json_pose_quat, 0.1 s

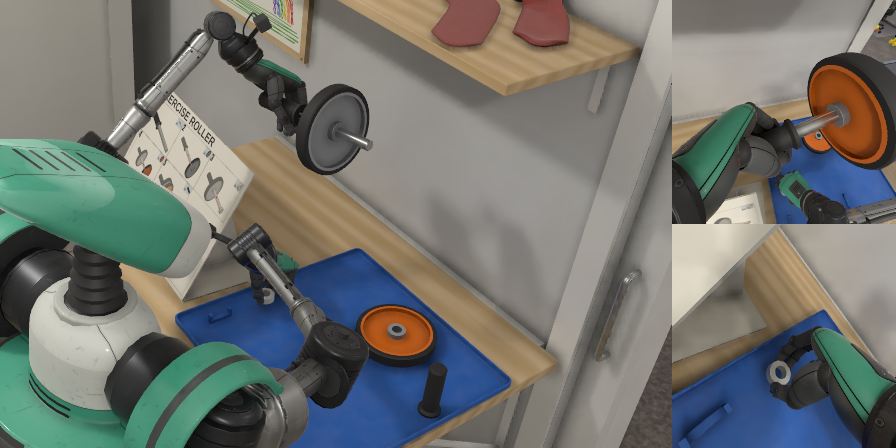R 530 175 916, 1 1 -100, 97 25 1, 27, tips 15 26 124, 24 69 126, 6 67 125, -10 43 56, -22 42 51. L 583 185 1266, -25 -58 -78, -97 20 16, 0, tips 14 -43 122, 19 -52 123, 4 -48 122, -12 -52 119, -27 -50 109. Base. Camera -454 -726 2026, 65 50 -57, 66 -75 10
{"right": {"position": [0.530, 0.175, 0.916], "rotation": [0.001, -0.611, -0.791, -0.006], "gripper": 0.027, "thumb": [0.015, 0.026, 0.124], "index": [0.024, 0.069, 0.126], "middle": [0.006, 0.067, 0.125], "ring": [-0.010, 0.043, 0.056], "little": [-0.022, 0.042, 0.051]}, "left": {"position": [0.583, 0.185, 1.266], "rotation": [0.302, 0.614, -0.715, 0.145], "gripper": 0.000, "thumb": [0.014, -0.043, 0.122], "index": [0.019, -0.052, 0.123], "middle": [0.004, -0.048, 0.122], "ring": [-0.012, -0.052, 0.119], "little": [-0.027, -0.050, 0.109]}, "base": [0.000, 0.000, 0.000]}

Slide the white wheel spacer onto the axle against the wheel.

{"right": {"position": [0.530, 0.160, 0.944], "rotation": [0.036, -0.614, -0.787, -0.045], "gripper": 0.012, "thumb": [0.019, 0.061, 0.111], "index": [0.021, 0.049, 0.119], "middle": [0.005, 0.052, 0.119], "ring": [-0.010, 0.044, 0.055], "little": [-0.021, 0.042, 0.051]}, "left": {"position": [0.580, 0.178, 1.253], "rotation": [0.303, 0.614, -0.714, 0.146], "thumb": [0.017, -0.065, 0.112], "index": [0.020, -0.035, 0.114], "middle": [0.005, -0.046, 0.121]}}
